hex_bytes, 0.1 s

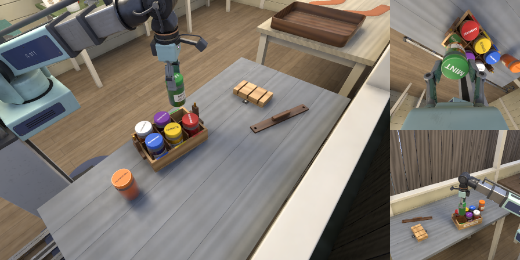R -88 394 547, 0 100 0, -14 0 -99, 56. Base. Camera 621, -4 76 65, 100 6 0

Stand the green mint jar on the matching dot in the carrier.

7FC7F68D780080080085A800800800
